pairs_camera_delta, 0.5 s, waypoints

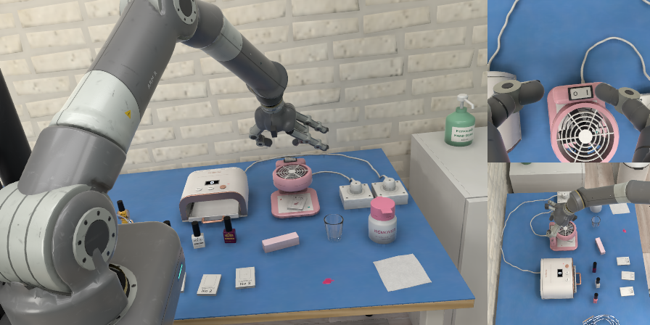R 113 -59 1261, 21 52 83, 97 -3 -22, 58, tips 0 -40 163, 30 125 157, 0 41 169, -30 125 157. Camera 1437, -13 -89 -43

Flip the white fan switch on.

position x=-20 y=-44 z=-84 rotation rx=-0.1 ry=-0.6 rz=+0.2 grip=+29 thumb thumb_x=+0 thumb_y=-15 thumb_z=+12 index index_x=+0 index_y=+0 index_z=+0 middle middle_x=+0 middle_y=+14 middle_z=+9 ring ring_x=+0 ring_y=+0 ring_z=+0
